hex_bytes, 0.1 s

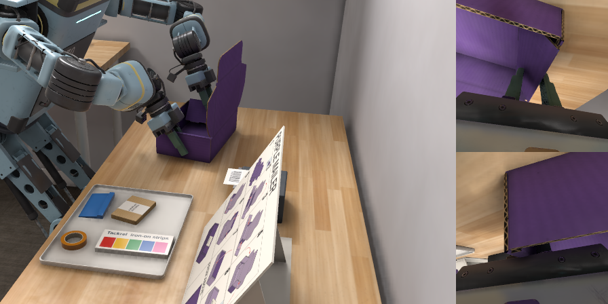R -93 629 1263, 54 82 -17, 31 -1 95, 13. L -25 591 1482, 40 89 -23, 31 10 94, 29. Base. Camera 656, 2 45 89, 100 -4 0

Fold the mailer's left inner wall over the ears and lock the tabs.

800800800800800800E1881C82A83A7AA775824AF5800800800
